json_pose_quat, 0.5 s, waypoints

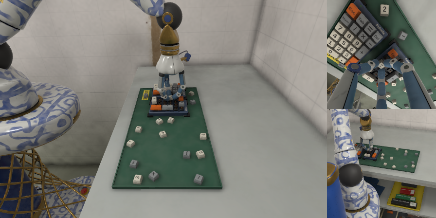R 552 97 48, 0 -1 -100, 29 -96 1, 14, tips 0 -15 146, 13 7 146, -14 8 147. Base. Camera 554 -497 372, -4 84 -54, 100 3 -3
{"arm": {"position": [0.552, 0.097, 0.048], "rotation": [0.007, 0.989, 0.147, -0.002], "gripper": 0.014, "thumb": [0.000, -0.015, 0.146], "index": [0.013, 0.007, 0.146], "middle": [-0.014, 0.008, 0.147]}, "base": [0.000, 0.000, 0.000]}

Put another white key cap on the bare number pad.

{"arm": {"position": [0.552, 0.097, 0.046], "rotation": [0.006, 0.989, 0.149, -0.001], "gripper": 0.001, "thumb": [0.000, -0.012, 0.145], "index": [0.008, 0.005, 0.145], "middle": [-0.010, 0.004, 0.144]}, "base": [0.000, 0.000, -0.001]}
